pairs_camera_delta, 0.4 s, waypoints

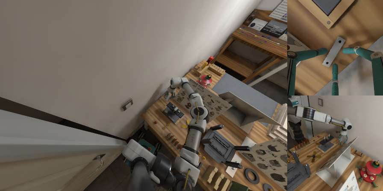R 286 13 1118, 0 46 89, -83 -49 26, 43, tips 0 -28 200, 24 14 200, -24 14 199. Base. Camera 1023, 0 -47 -88

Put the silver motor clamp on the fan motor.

position x=+4 y=-7 z=-21 grip=+1 thumb thumb_x=+0 thumb_y=+1 thumb_z=+0 index index_x=+0 index_y=+0 index_z=+0 middle middle_x=+0 middle_y=+0 middle_z=+0 | base forward=+0 left=+0 turn_left=+0.0
